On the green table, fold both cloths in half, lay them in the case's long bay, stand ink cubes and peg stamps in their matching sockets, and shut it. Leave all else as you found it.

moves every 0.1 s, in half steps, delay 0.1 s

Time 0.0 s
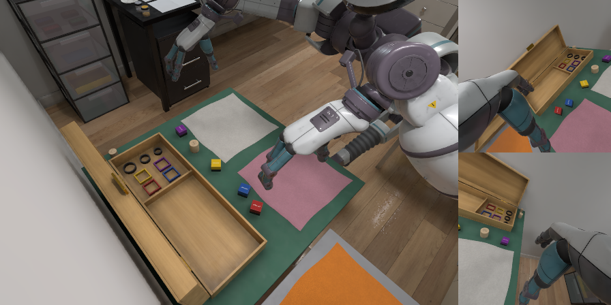C551 R477627442500600500408500461119t521486652i530630654m506630655e496613560 L541610333499600500592500539119t522514652i530370654m506370654e651616295

hold
B498498505
B494492517
B489483534
B484475549
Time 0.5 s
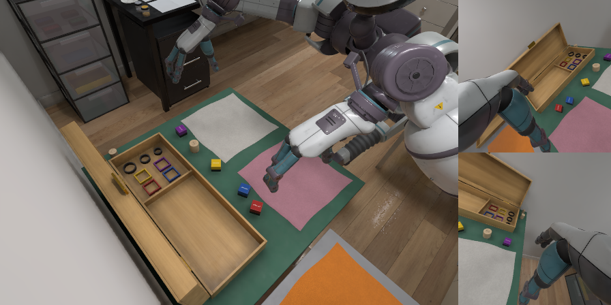C551 R478627439500600500409500458119t521486652i530630654m506630655e495613559 L545611332500600500591500542119t522514652i530370654m506370654e654616297

B480469560
B478466565
B478466566
B480469561
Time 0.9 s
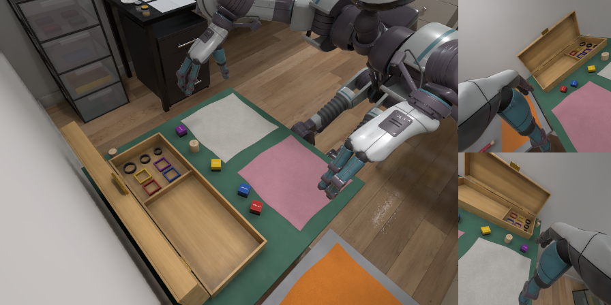C551 R490627425500600500418500443119t521486652i530630654m506630655e486613546 L574610331499600500582500557119t522514652i530370654m506370654e685616313

B484474551
B488481536
B494490519
hold
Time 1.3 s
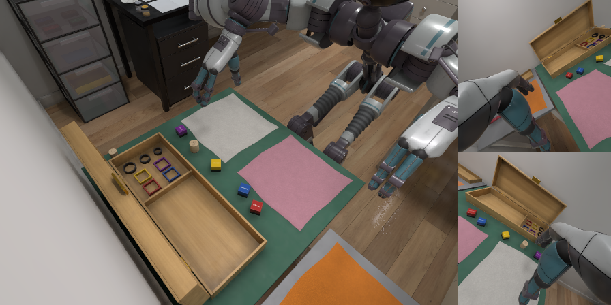C551 R499626415500600500426500433119t521486652i530630654m506630655e479613533 L595610333499600500574501567119t522514652i530370654m506370654e711616333

hold
hold
hold
hold
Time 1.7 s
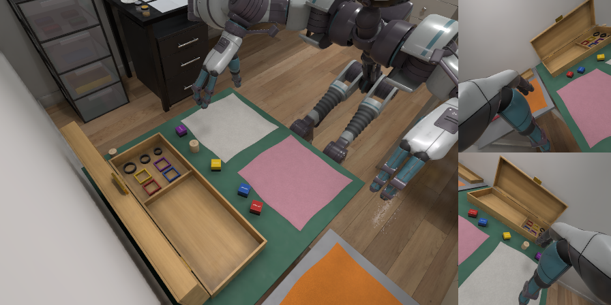C551 R499627414500600500426500433119t521486652i530630654m506630655e478613532 L595610333499600500574500568119t522514652i530370654m506370654e712616334

hold
hold
R503502497 L497504500
R519512485t500503501i500497501m500496500 L489520505500502500500t500497501i500503501m500504500
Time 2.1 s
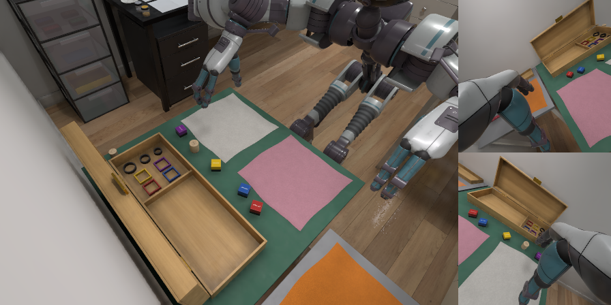C551 R499627414500600500426500433119t521486652i530630654m506630655e478613532 L595610333499600500574500568119t522514652i530370654m506370654e712616334

R539524469500498500500t500507501i500493501m500493500 L479540509500504500500t500493501i500507501m500507500
R559538449t500510501i500490501m500490500 L467562515500504500500t500490501i500510501m500510500
R571546438500496503500t500511500i500490500m500489500e501512419 L458576517500506500500t500489500i500510500m500511500
R578550434t500510500i500490500m500489500e506512407 L454582518497508500500t500490500i500510500m500511500
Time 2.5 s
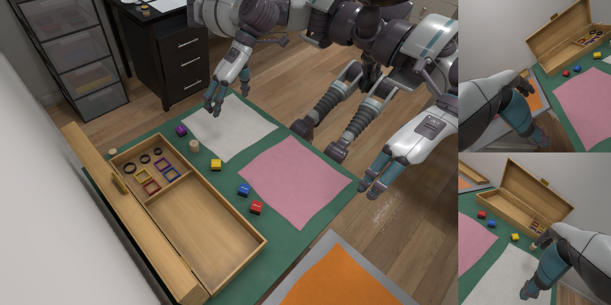C551 R508632407500600500427500432105t522495653i530620655m506622654e478615525 L590619335500600500575500566106t522505653i530380655m506378654e711619333

R581550434500496503500t500510500i500490500m500489500e507516408 L456582520497508500500t500490500i500510500m500511500
R581550434t500511500i500489500m500489500e513520403 L457582521499506501500t500489500i500511500m500511500
R580550436500496500500t500511500i500490500m500489500e517520404 L456582520499506501500t500489500i500511500m500511500
R577548436500496500500t500501500i500501500m500499500e521522406 L456580520499506501500t500499500i500499500m500501500
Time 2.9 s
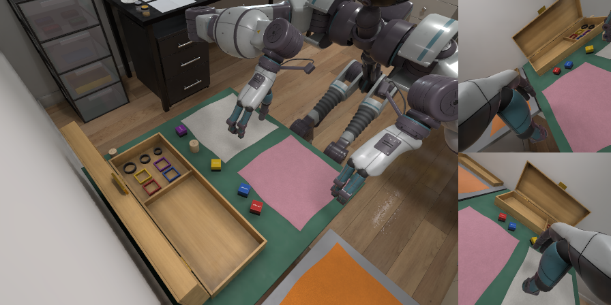C551 R525643393499600500428499430079t522508653i530607655m506608654e480618505 L581636339500600499578501562079t522492653i530393655m506392654e707625332

R573546440t500510500i500495500m500497500e524522412 L458576517499506501500t500490500i500505500m500503500
R561538451499498501500t499500500i500499500e523516426 L467562515500506500500t499500500i500501500
R546528465t500504500i500496500m500495500 L476546512t500496500i500504500m500505500
R523514481t500501500i500497500m500496500 L487522507499502501500m500501500
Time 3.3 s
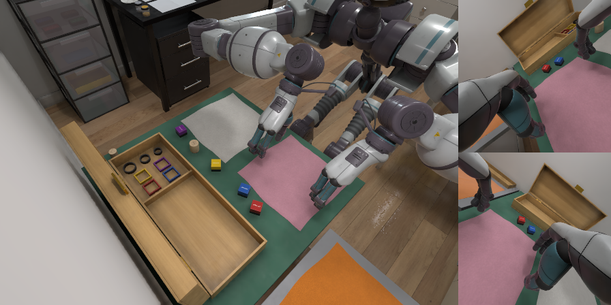C551 R538651382498600500429499429069t521514653i530603655m506604655e484622487 L573651342501600498581501559069t521486653i530397655m506397654e702632332

Rt501514499i500491499m500496499 L496506504t501485499i500509499m500504499
Rt501500500i500500499m500499500 Lt500499500i500501500m500501500
Rt500503500i500498500m500498500 Lt500497500i500502500m500502500
R500502500t499495500i500502500m500500501 L499504499t499506500i500498500
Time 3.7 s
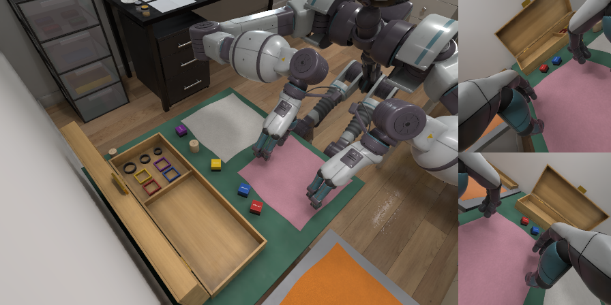C551 R540653380498600500430499429059t522520653i530599654m506600654e485623483 L572652343500600497581502558059t522480653i530401655m506400654e701633332

R496518498 L493520498
R493534498i500501500 L486536500500502500500
R490546498 L483548500
R492546500 L484548501501502501500e500512503
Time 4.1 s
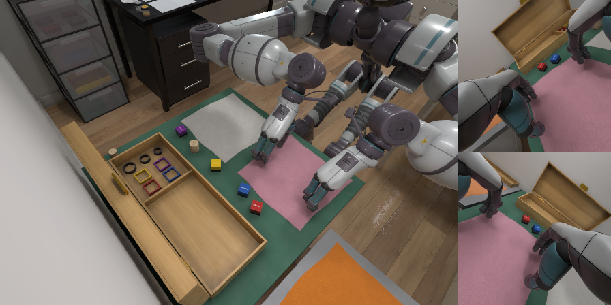C551 R539657380498600500430499429062t521517653i530599654m506600655e485626484 L570657343500600497582502558063t521484653i530401655m506400654e700635332

R494540500 L492542500
R499528501 L497528500
R499522499 L500530500
R497522497t500498501m500500499 Lt502499501
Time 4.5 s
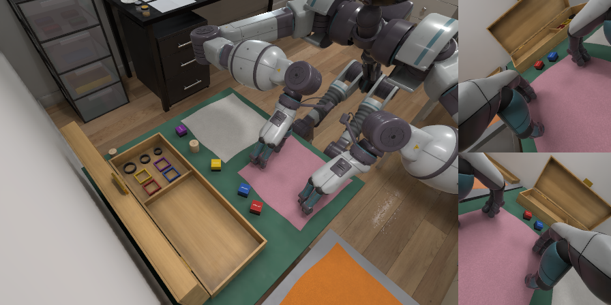C551 R539662381498600500430499429061t521519653i530600654m506600655e485630486 L569661343500600498582501557064t520484653i529400654m506400654e700637332

Rt501497501
R497522497500500503500t501497501
R497520497 L499528499i501500501
R497510497t501496501e499494501 L499516499
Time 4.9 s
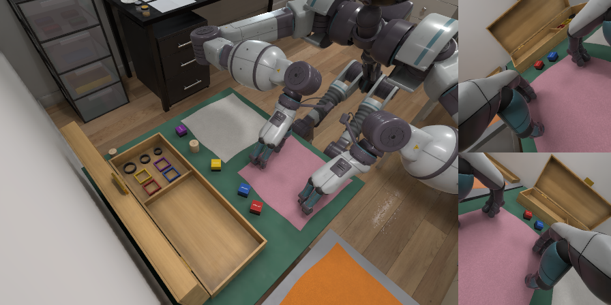C551 R539662380499600501430500429061t521518653i530600654m506600654e485630486 L569661343500600498582501557064t520484653i529400654m506400654e699637332

R499498499 L500502500t503499501
R503490503t501496501 L504494504
R508488506t501496500 L510488510i501499500
R508496506t500500499 L511496512
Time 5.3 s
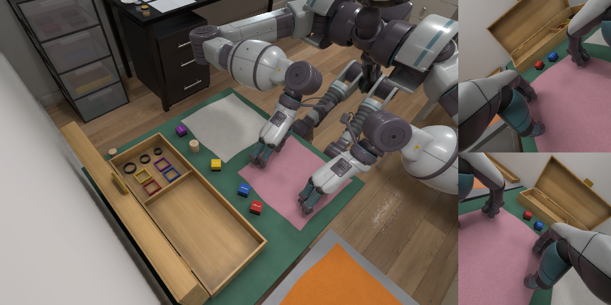C551 R539661380498600501430499429065t522515654i530600654m506600654e485628485 L569661344500600498582501557063t522483654i530400655m506400654e700636332

R507508504t500502499 L507508507t499500499i500500499
R501512501 L501512501
R499508499 L500506500
hold
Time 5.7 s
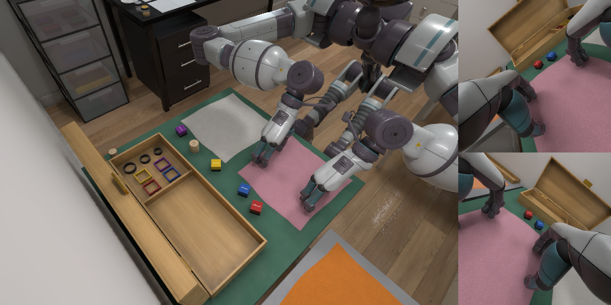C551 R540662381498600500430498429064t522515653i530600654m506600654e485629485 L570661345499600498582502557063t523484653i530400654m506400654e701636332

Lt498500500
Rt499503500i500498500m500499500 Lt499499500i499502500m500501500
R497502500t500506500i500495500m500496500 L500502497t499495500i499505500m500505500
hold
Ri500495500m500496500 Li500505500m500505500
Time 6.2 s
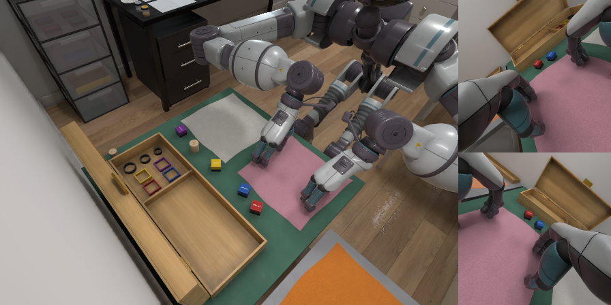C551 R540662381498600500430499429060t522517653i530597654m506597654e485629485 L571661345499600498582501557059t522482653i530403654m506403654e701636332

Rt499505500i500495500m500496500 Lt499496500i500505500m500505500
Ri500495500m500496500 Lt499496500m500505500
Ri500495500m500496500 Lt499495500i500504500m500505500
Rt500505500i500495500m500496500 Li500504500m500504500
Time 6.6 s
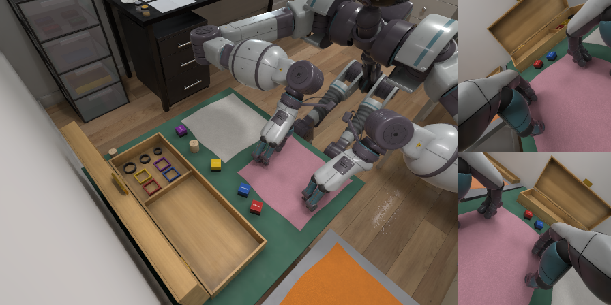C551 R540662381498600500430499429052t522520653i530591654m506593654e485629485 L571661345499600498582501557052t522481653i529409654m506409654e702636332

Rt500505500i500495500m500496500 Lt499495500i500504500m500504500
Ri500495500m500496501 Lt499494500i500504500m500504500
Rt500506500i500495500m500496501 Li500504500m500504500
Rt500506500i500495500m500496500 Lt499493499i500504500m500504500
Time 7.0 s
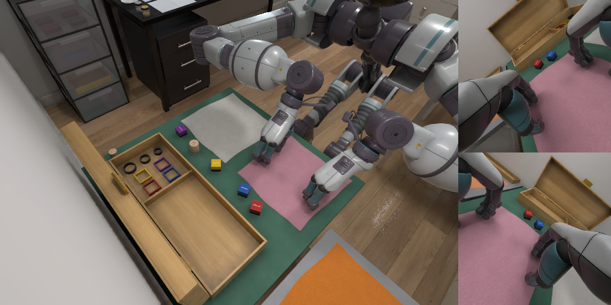C551 R540662381498600500430499429044t522521653i530584655m506588655e485629485 L571661345500600498582501557045t522479654i529414654m506414654e702636332

R499502499t500506500i500495500m500494500 Lt500493499i500504500m500504500
Rt500507500i500495500m500494500 Lt500493499i500504500m500504500
Rt500507500i500495500m500495500 Lt500494500i500504500m500504500
Rt500508500i500495500m500494500 Li500504500m500504500
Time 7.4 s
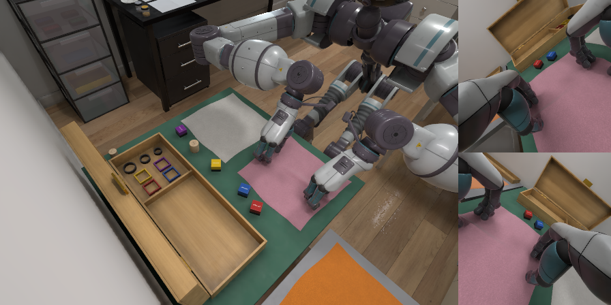C551 R540662381498600500430499429034t522525654i530578655m506581655e485629485 L571661345499600498582501557035t522474653i529418654m506419654e702636332

Rt500508499i500495500m500495500 Lt500495500i500505500m500504500
Rt500508499i500495500m500495500 Lt500494500i500505500m500504500
Rt500508499i500495500m500494500 Lt500493500i500505500m500505500
Ri500495500m500494500 Lt500493500i500505500m500505500
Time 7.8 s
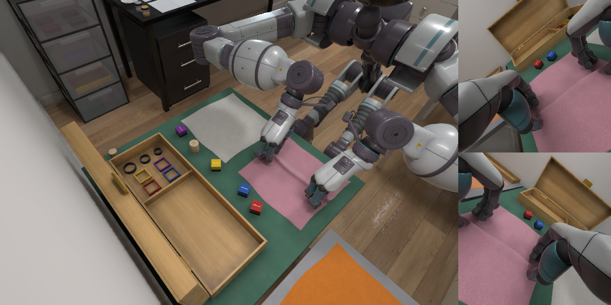C551 R540662381498600500430499429021t521532653i529572655m506575655e485629485 L571661345499600498582501557028t522472654i529424655m506424654e702636332

Rt500506500i500495500m500494500 Lt500492499i500505500m500505500
Rt500506500i500494500m500494500 Lt500491499i501505500m500505500
Rt500506500i500494500m500494500 Lt500491499i501505500m500505500
Rt500507499i500494499m500494499 L499502499t500493500i500505500m500505500
